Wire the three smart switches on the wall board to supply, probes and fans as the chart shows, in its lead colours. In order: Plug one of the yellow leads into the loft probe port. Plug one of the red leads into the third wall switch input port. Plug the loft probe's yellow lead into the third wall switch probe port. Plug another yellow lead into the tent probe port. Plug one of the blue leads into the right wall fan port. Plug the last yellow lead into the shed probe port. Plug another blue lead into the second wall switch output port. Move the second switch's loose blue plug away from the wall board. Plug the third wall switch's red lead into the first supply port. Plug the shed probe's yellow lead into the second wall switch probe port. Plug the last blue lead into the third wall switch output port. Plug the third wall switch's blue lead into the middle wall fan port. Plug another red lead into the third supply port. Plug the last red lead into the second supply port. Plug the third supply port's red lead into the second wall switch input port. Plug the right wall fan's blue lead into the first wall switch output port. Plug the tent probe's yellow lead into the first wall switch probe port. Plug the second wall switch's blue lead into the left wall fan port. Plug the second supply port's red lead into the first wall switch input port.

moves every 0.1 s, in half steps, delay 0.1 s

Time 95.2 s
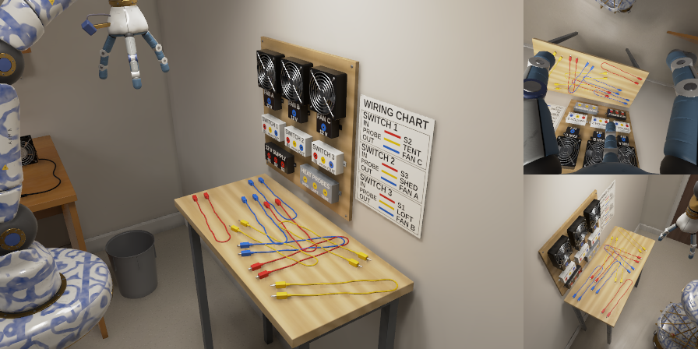C526 R425559514501600500473500596142t500418647i571541647m429541647e376539465

hold
B502503500
B509509500
B518518500
B526526500
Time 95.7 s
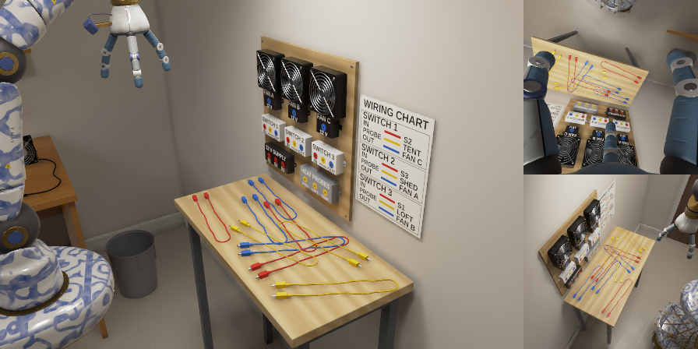C526 R428559518501600501473500596142t500418647i571541647m429541647e378539470

B532533500
B537538501
B541542501
B542544500
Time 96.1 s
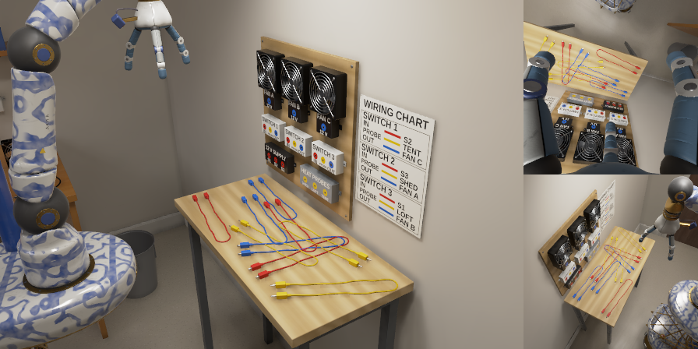C526 R438559539501600500473500596142t500418647i571541647m429541647e389539490

B542544500
B539541500
B535536501
B530530500
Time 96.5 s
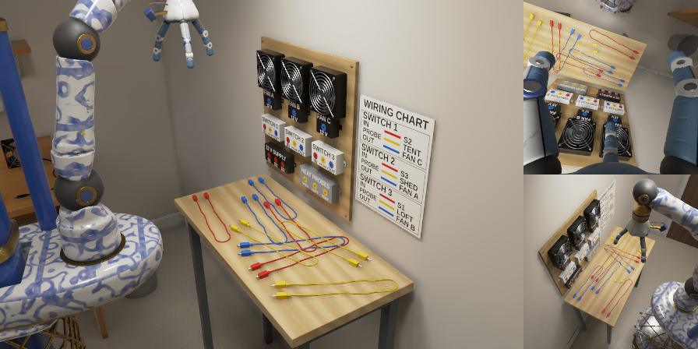C526 R450559561501600500473500596142t500418647i571541647m429541647e401539513

B523523500
B514515500
hold
hold
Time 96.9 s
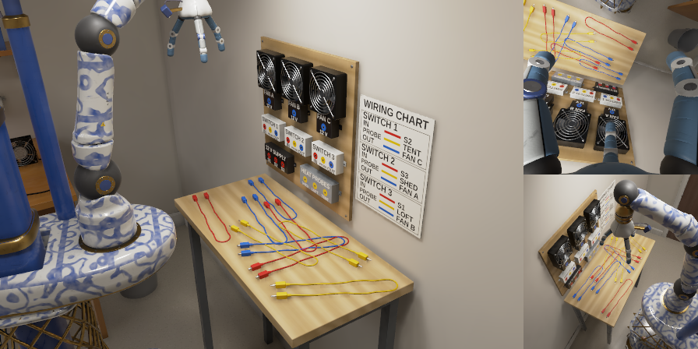C526 R455559570500600500473500596142t500418647i571541647m429541647e405539521

hold
hold
hold
Rt500505500i493496501m507496501
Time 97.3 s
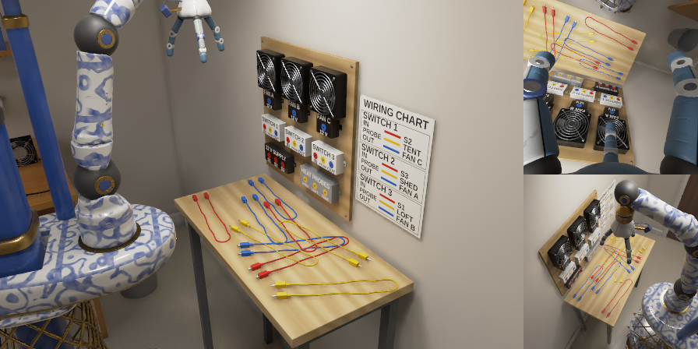C526 R454559570501600500473500596142t500418647i571541647m429541647e405539521

Rt500521505i478487505m522487505
Rt500526506i473484506m527484506
Rt500526504i473484503m527484503
Rt500518501i474485500m526485500
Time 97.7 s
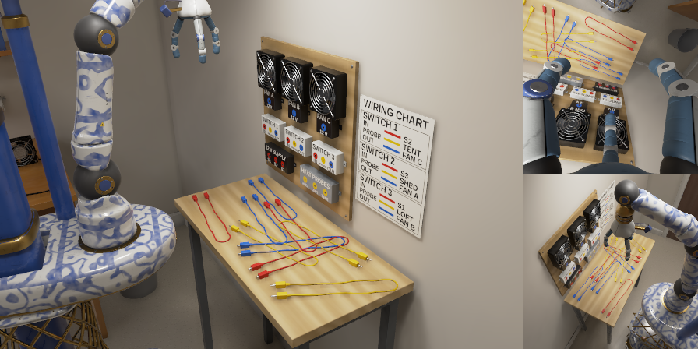C526 R454559570501600500473500596093t500443652i546526652m454526652e405539521

Rt500512499i476486498m524486498
Rt500511498i479488498m521488498
Rt500512496i481489497m519489497
Rt500511496i481490496m519490496
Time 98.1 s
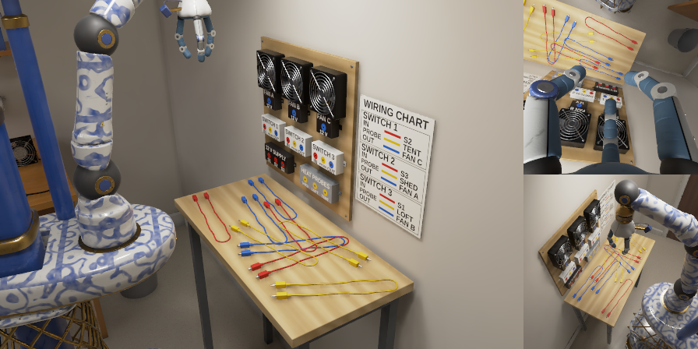C526 R454559570501600500473500596042t500459650i520511650m480511650e405539521

Rt500507496
Rt500503498
Ri497498499m503498499
R502502498
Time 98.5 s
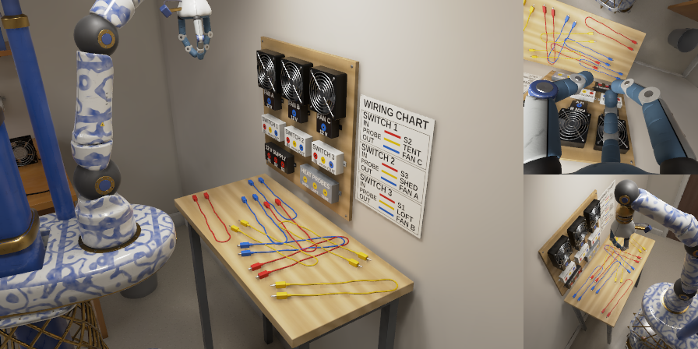C526 R454559570501600500473500596018t500466647i507505647m493505647e405539521

R510512492
R523524483
R539540473500502498500
R552554466501506496500
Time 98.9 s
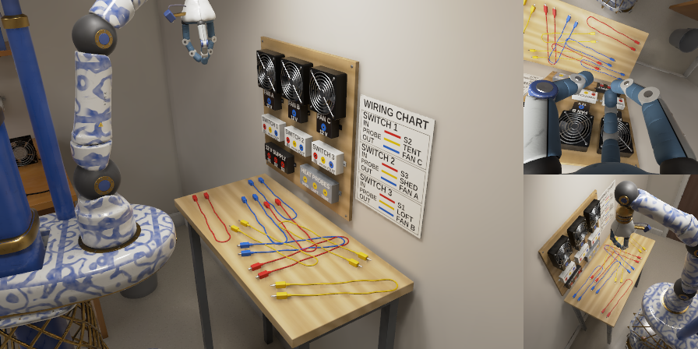C526 R460565566501600500473500596018t500466647i508504647m492504647e404539519

R559562459501512494500
R564568453500516492500
R566570453502516489500
R566570453501516487500
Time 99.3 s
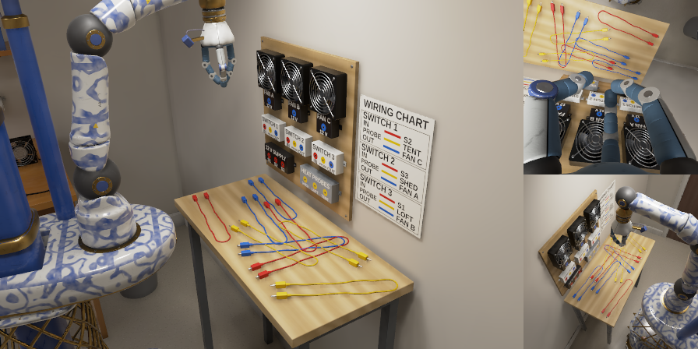C526 R474580557506600501483500599018t500466647i508504647m492504647e403539516

R566570453499518488500
R568572455499520488500
R568572455499518488500
R566572453499518488500
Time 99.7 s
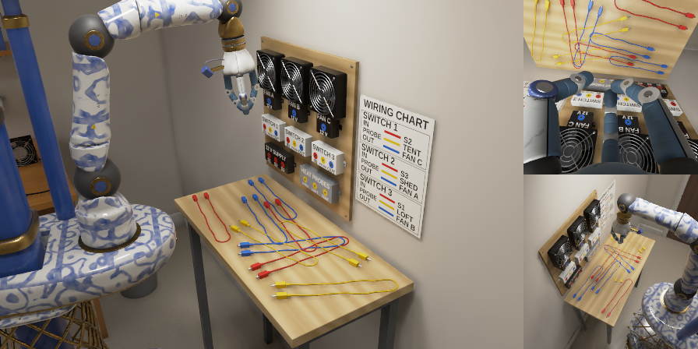C526 R489595547514599500497501600018t500466647i508504647m492504647e405539515

R566572455499518488500
R566572457498518490500
R568574456497518488500
R568574456497518488500
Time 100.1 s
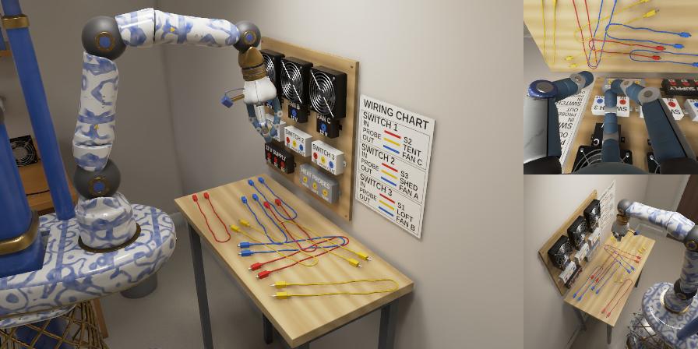C526 R504612537521598496511502599018t500466647i508504647m492504647e413541517

R566572457497518488500
R566574457497518488500
R567576459497518488500
R569576458495518489500
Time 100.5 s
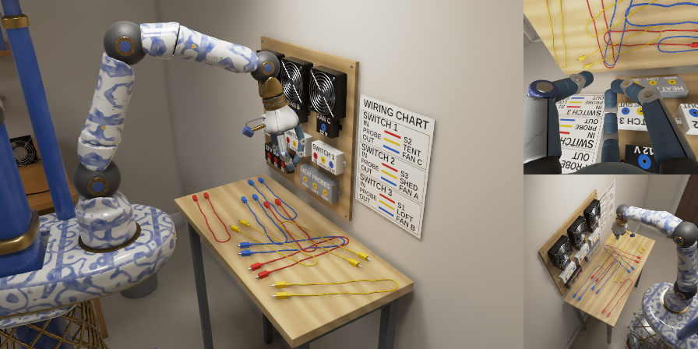C526 R518628527527596491524502597018t500466647i508504647m492504647e425545519

R569576460495518489500
R568576463495518489500
R568576465495518489500
R567578467495518489500
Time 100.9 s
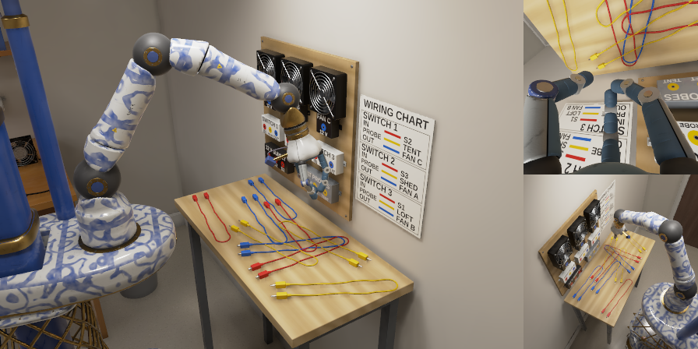C526 R534645519532594484537503593018t500466647i508504647m492504647e440553522

R567580469495518489500
R568580473494518489500
R563578478494516491500
R556574486496514491500
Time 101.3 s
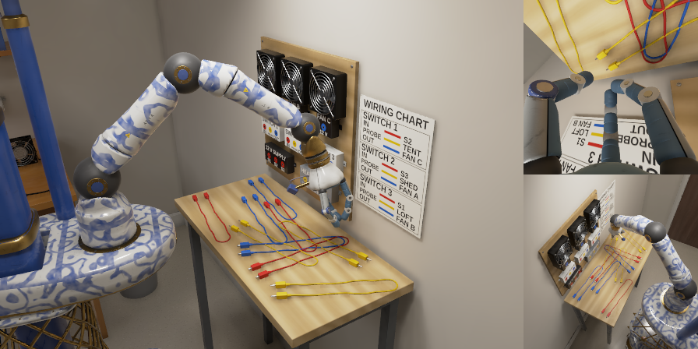C526 R548662512535591476549504587018t500466647i508504647m492504647e455567526

R547566492496510493500
R539556500497506495500
R529546504
R522534506
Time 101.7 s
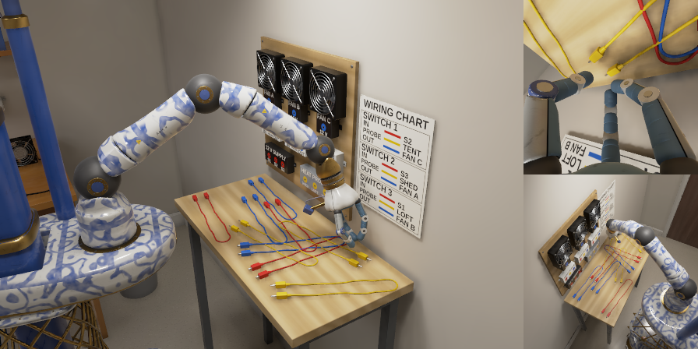C526 R557675511536589472554504584018t500466647i508504647m492504647e463579529

R511518506
hold
hold
hold
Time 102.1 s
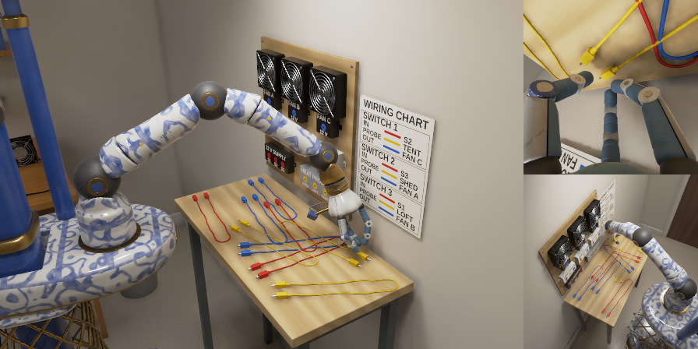C526 R558677512537589473554504584018t500466647i508504647m492504647e464582529

R508512500503510497500
R515526503505518495500
R513532503505516497500
R507528505505512497500
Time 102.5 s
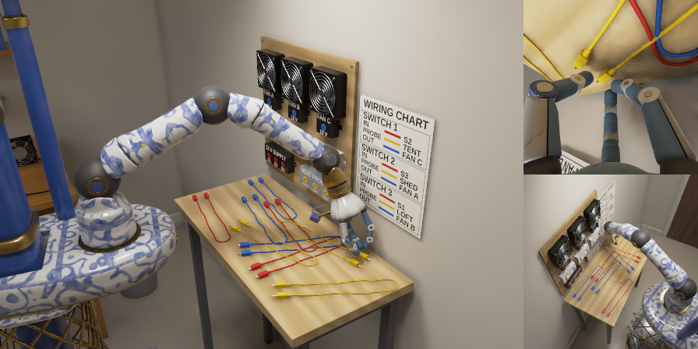C526 R560682512536589472562500579018t500466647i508504647m492504647e467587530

R504520501
R502512502500502498500
R500506502
R500506500
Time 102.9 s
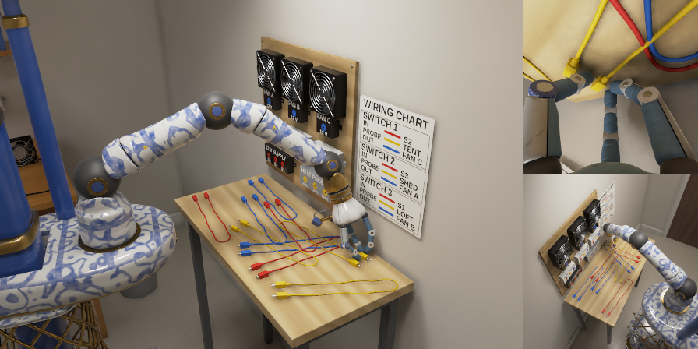C526 R561685513536589471564498576017t500466647i506503646m492504647e468589531

Ri503502501
Rt500501500i504503502
Ri505503503
Rt500502500i506503504
Ri499499501m504498499
R500506498t500505500i498498501m505498499
R499506494
Rt500505500
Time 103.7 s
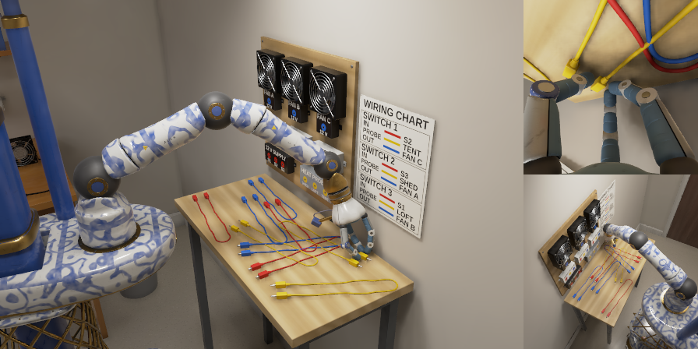C526 R561685512537589471564498577013t500470646i504503646m492503648e467589531

Rt500505500
Rt500505500
R500504498t500505500
R493490495t500501500i499499500
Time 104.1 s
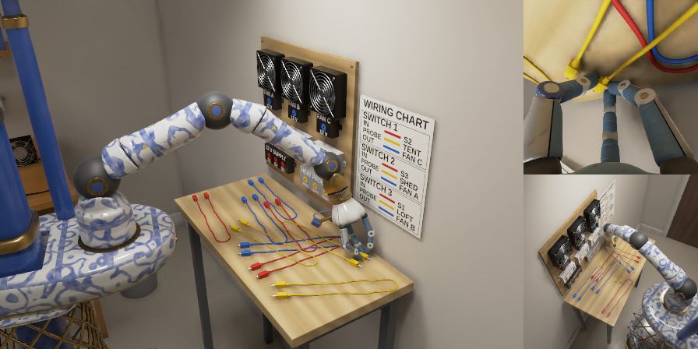C526 R561685512536589471564498577011t500474647i504502647m492503648e467589531

R482474492500498502500t500513494i483490488m521490486
R470454492500490500500t500524488i470483473m533483472
R462442496500480500500t500520490i472485476m529485476
R453444502500470502500t500519491i472486476m529485476
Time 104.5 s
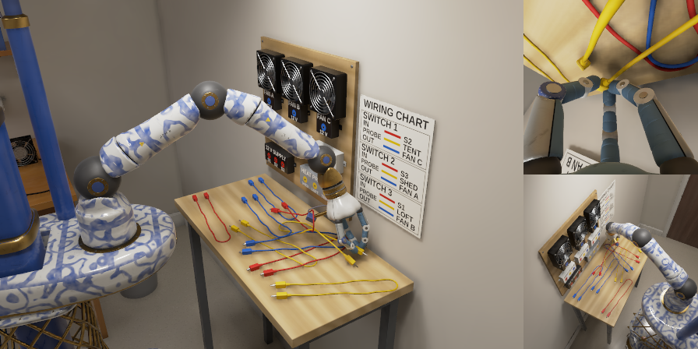C526 R555676511539589474558498581006t500477645i504500646m494501647e462578529

R451452509500466502500t500522488i469484471m532484471
R449458517500464502500t500525486i466482466m535482466
R446466524498464502500t500524487i467483468m534483468
R445474530498464502500t500525487i466483467m535482467
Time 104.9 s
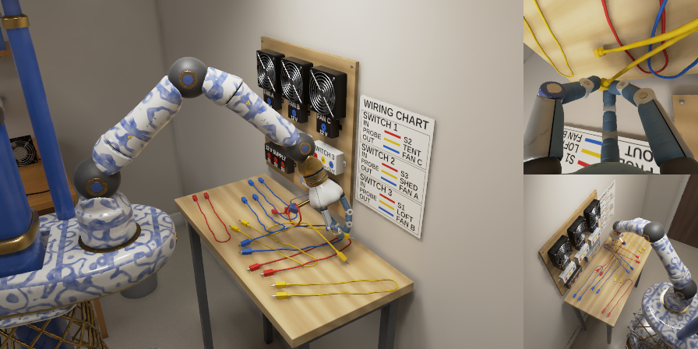C526 R544667515544589485534499594005t500478645i504500646m495501647e451563523

R446482536500464502500t500527484i464481462m537481461
R447488538500464502500t500529483i463480459m538480459
R447490540498464502500
R450492544500464502500t500526485i465481463m536481463
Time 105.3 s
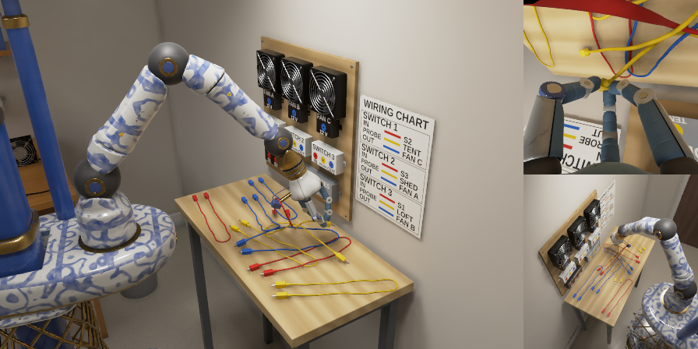C526 R532664523546589496507500600005t500478645i504500646m495501646e442554519

R451496546500464502500t500523487i467483468m534483467
R453498545500464500500t500524487i467483467m534482467
R453500549500464502500t500521489i469484472m532484471
R456500551500464502500
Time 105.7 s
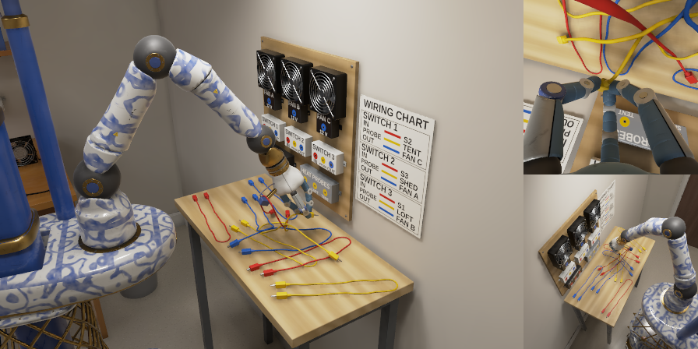C526 R521663534545589509479501598005t500478645i504501646m495501647e437550514

R460502552500464500500t500524487i466482467m535482467
R468502558500464500500t500527484i464481461m537481461
R476502560500466502500t500527485i464481463m537481463
R496504558500470502500t500521489i470484472m531484471
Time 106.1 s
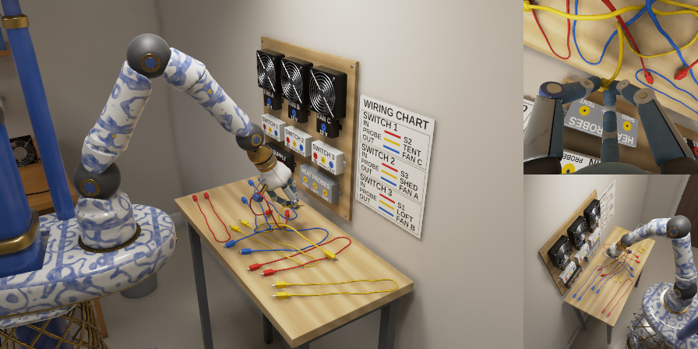C526 R513663547541589520454502589005t500478645i504501646m495501647e436550510

R513502552500474500500
R525502540500484500500t500520490i471485474m530485474
R526500525500494500500
R515500513
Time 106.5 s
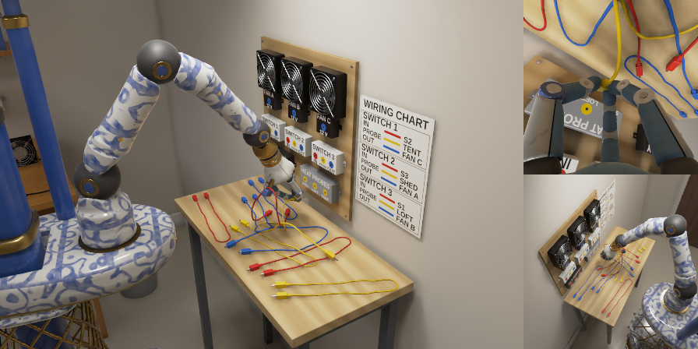C526 R518664556538589524443502582005t500478645i504501646m495501647e442553510

R505500503
hold
hold
hold
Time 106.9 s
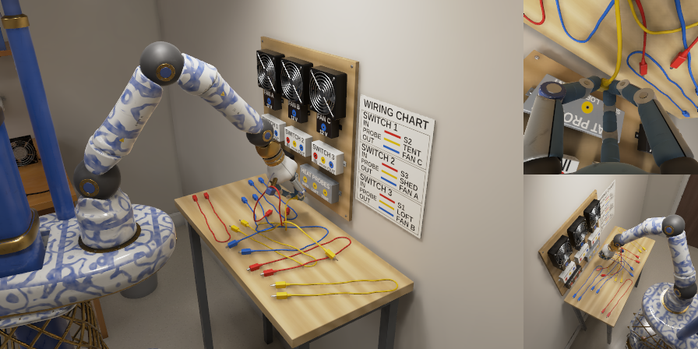C526 R518664556539589524443502582005t500478645i504501646m495501647e442554510

hold
R504490507505502493500
R509484512511504483500
R510482516512504479500
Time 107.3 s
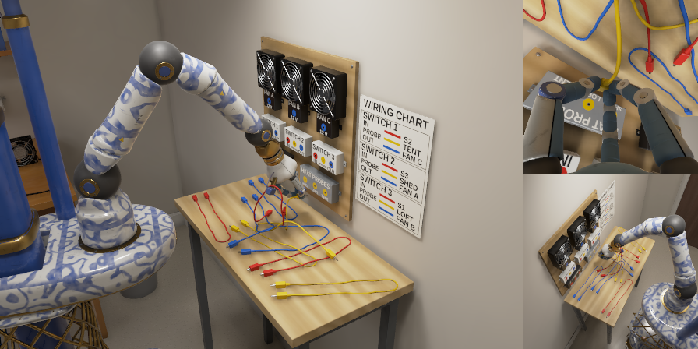C526 R519662558544585527444502583005t500478645i504501646m495501647e441553511

R511486514510504479500
R511490512507504486500
R510496508504502491500
R509498504
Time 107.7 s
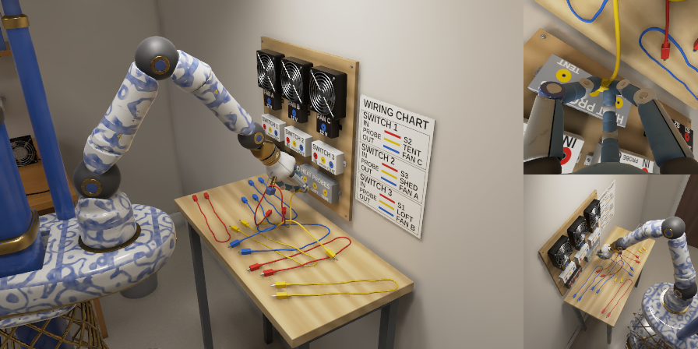C526 R522660561554578531446503584005t500478645i504501646m495501647e439552515

R509500504
R509500504
R507500505
R507500505
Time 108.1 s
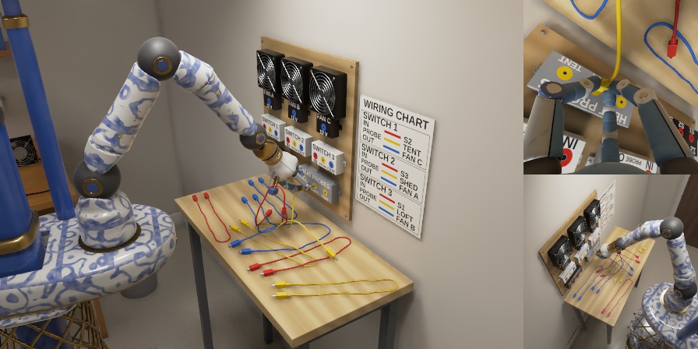C526 R524660562554578531446504584005t500478645i504501646m495501647e440552516

R510500506
R511500506
R511498506t500521489i469484471m532484471
R514498509t500524487i466482467m534482467
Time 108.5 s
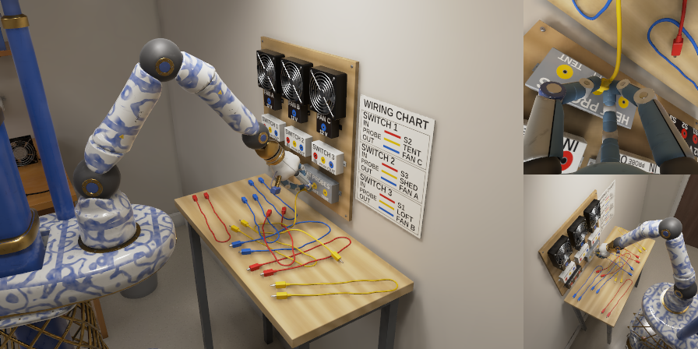C526 R526660562554578531447504584005t500478645i504501646m495501647e441553516

R514500509t500527485i464481462m537481462
R516500509t500529483i462480459m538480459
R519502510
R517502511502500498500
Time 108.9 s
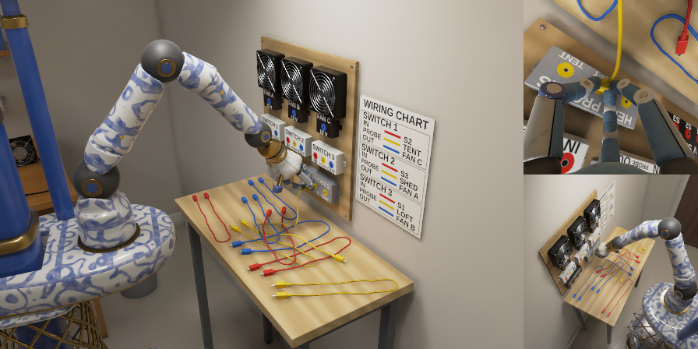C526 R527660563554578531447504585005t500478644i505500646m496501646e442554517

hold
R505500505
R500500500
R498500500
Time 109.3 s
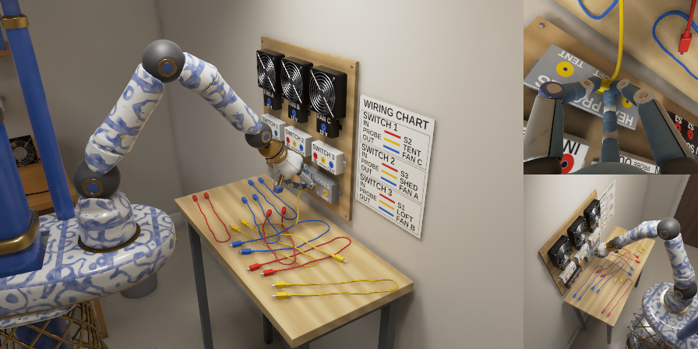C526 R527660563555578531447504585004t500478644i504500646m495501646e442554518

R498500498
hold
Rt500526485i464481463m536481463
Rt500521489i469484472m531484472
Rt500519490i471485474m529485474
hold
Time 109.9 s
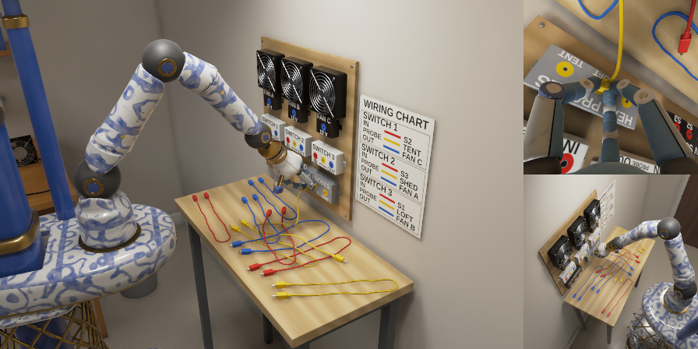C526 R527660563555578531447504585005t500478644i504500646m495501646e442554517

Rt500520490m530485474
Rt500488500i503504500m498503500
Rt500482499
Rt500481499
Rt500490501
R500498500t500502502
